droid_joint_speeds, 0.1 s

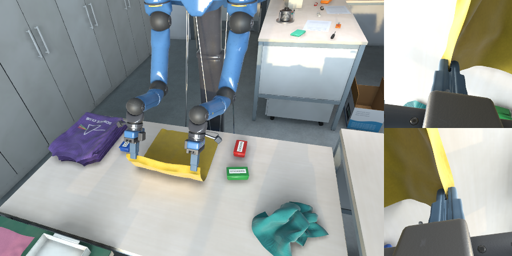R joints -9 31 84 -4 -87 -82, 699 -137 931, 46 0 -89, 89 0 46, 2. L joints -8 30 84 -4 -87 -83, 698 147 930, 46 0 -89, -89 -1 -46, 2. Torso joints 661. Base. Camera 1349 424 1713, -72 -30 -63, -32 94 -8

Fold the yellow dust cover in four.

[-0.04, -0.26, 0.53, -0.02, -0.27, 0.01, 1.00, -0.03, -0.26, 0.51, -0.01, -0.26, 0.01, 1.00, 0.000, 0.000, 0.000, 0.00]
